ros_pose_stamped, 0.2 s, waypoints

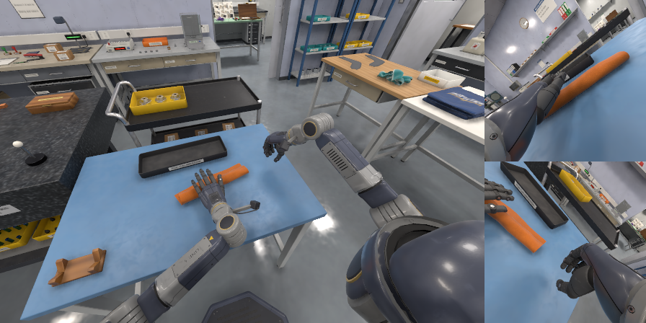R 557 -285 888, 4 3 -100, 91 42 5, 23, tips 15 28 124, 21 66 125, 4 66 125, -13 66 122, -28 68 109. L 507 -28 794, 50 10 -86, -84 -18 -51, 30, tips 57 -103 74, 27 -143 97, 4 -154 102, -18 -145 98, -40 -123 85. Base. Camera 110 -25 1378, 67 -20 -72, -29 -96 0
right_pose: {position: {x: 0.5567, y: -0.2849, z: 0.8877}, orientation: {x: 0.539, y: 0.842, z: 0.023, w: 0.010}}
right_gripper: {position: 0.0227}
right_thumb: {thumb_x: 0.0148, thumb_y: 0.0281, thumb_z: 0.1243}
right_index: {index_x: 0.0208, index_y: 0.0658, index_z: 0.1251}
right_middle: {middle_x: 0.0040, middle_y: 0.0656, middle_z: 0.1251}
right_ring: {ring_x: -0.0125, ring_y: 0.0658, ring_z: 0.1217}
right_little: {little_x: -0.0277, little_y: 0.0678, little_z: 0.1093}
left_pose: {position: {x: 0.5068, y: -0.0279, z: 0.7942}, orientation: {x: -0.748, y: 0.608, z: -0.170, w: 0.205}}
left_gripper: {position: 0.0300}
left_thumb: {thumb_x: 0.0567, thumb_y: -0.1032, thumb_z: 0.0743}
left_index: {index_x: 0.0269, index_y: -0.1429, index_z: 0.0966}
left_middle: {middle_x: 0.0044, middle_y: -0.1536, middle_z: 0.1018}
left_ring: {ring_x: -0.0175, ring_y: -0.1447, ring_z: 0.0977}
left_little: {little_x: -0.0398, little_y: -0.1230, little_z: 0.0854}
base: {forward: 0.0000, left: 0.0000, turn_left: 0.000}

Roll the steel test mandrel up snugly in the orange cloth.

right_pose: {position: {x: 0.5570, y: -0.2848, z: 0.8872}, orientation: {x: 0.539, y: 0.842, z: 0.023, w: 0.010}}
right_gripper: {position: 0.0225}
right_thumb: {thumb_x: 0.0147, thumb_y: 0.0278, thumb_z: 0.1240}
right_index: {index_x: 0.0209, index_y: 0.0658, index_z: 0.1250}
right_middle: {middle_x: 0.0037, middle_y: 0.0658, middle_z: 0.1251}
right_ring: {ring_x: -0.0127, ring_y: 0.0658, ring_z: 0.1219}
right_little: {little_x: -0.0277, little_y: 0.0679, little_z: 0.1093}
left_pose: {position: {x: 0.4729, y: -0.0334, z: 0.7920}, orientation: {x: -0.755, y: 0.613, z: -0.148, w: 0.179}}
left_gripper: {position: 0.0295}
left_thumb: {thumb_x: 0.0553, thumb_y: -0.1045, thumb_z: 0.0747}
left_middle: {middle_x: 0.0039, middle_y: -0.1531, middle_z: 0.1019}
left_ring: {ring_x: -0.0182, ring_y: -0.1443, ring_z: 0.0980}
left_little: {little_x: -0.0398, little_y: -0.1231, little_z: 0.0856}
base: {forward: -0.0001, left: 0.0000, turn_left: 0.000}
